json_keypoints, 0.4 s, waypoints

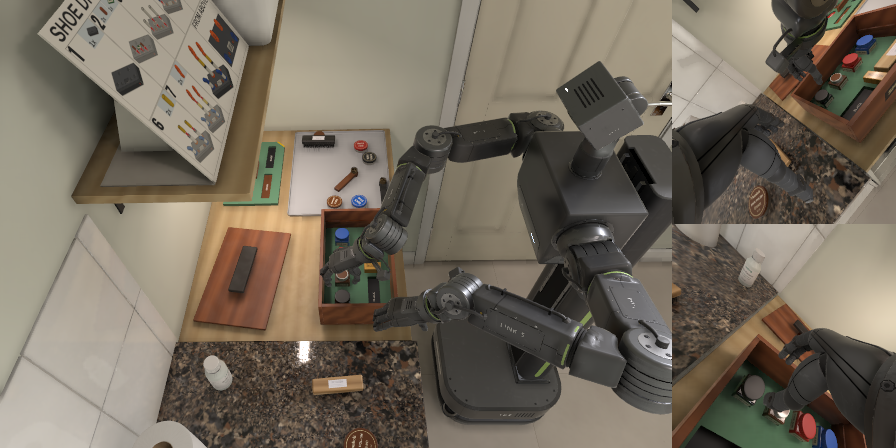R 599 144 131, 3 0 -100, 100 -1 3, 50, tips 12 8 104, 20 70 105, 5 70 106, -8 34 55, -18 33 49. L 468 285 191, 0 0 -100, -97 25 0, 81, tips 13 10 103, 18 -89 104, 3 -90 105, -11 -90 102, -24 -88 86. Base. Camera 576 732 1088, 3 -63 -78, -100 -1 -3
{"right": {"points": [595.1, 144.1, 251.1, 564.1, 143.8, 130.1, 633.7, 143.4, 132.3], "thumb": [11.9, 8.1, 104.1], "index": [20.0, 70.3, 105.3], "middle": [4.8, 70.3, 105.6], "ring": [-7.9, 33.5, 54.5], "little": [-18.2, 32.8, 48.7]}, "left": {"points": [468.5, 285.1, 310.9, 419.4, 297.5, 191.1, 516.8, 272.5, 190.7], "thumb": [12.7, 10.3, 103.3], "index": [17.8, -89.0, 104.3], "middle": [3.3, -89.5, 105.3], "ring": [-10.6, -90.1, 102.1], "little": [-23.7, -87.9, 85.8]}, "base": [0.0, 0.0, 0.000]}

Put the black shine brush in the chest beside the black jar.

{"right": {"points": [597.9, 144.1, 256.1, 564.1, 143.7, 135.8, 633.9, 143.4, 136.4], "thumb": [11.8, 8.3, 104.2], "index": [20.5, 70.2, 105.4], "middle": [4.8, 70.5, 105.6], "ring": [-8.0, 33.7, 54.3], "little": [-18.2, 32.9, 50.2]}, "left": {"points": [468.9, 285.1, 310.5, 419.7, 297.6, 190.7, 517.1, 272.5, 190.3]}, "base": [0.0, 0.1, 0.001]}
